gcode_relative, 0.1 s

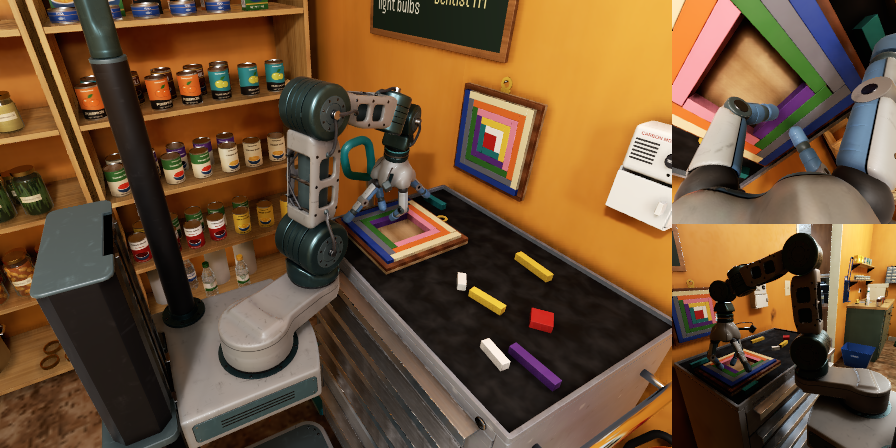R 487 214 1006, -1 12 -99, -5 99 12, 27, tips 0 -23 157, 124 0 138, 0 23 158, -124 0 138. Base. Camera -34 -585 1567, 35 77 -54, 90 -43 -2

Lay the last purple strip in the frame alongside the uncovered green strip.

G91 G1 X-0.9 Y-21.0 Z3.2 A0.0 B0.0 C-3.6 S28.0
M100 (thumb) 0.0 -1.1 1.0
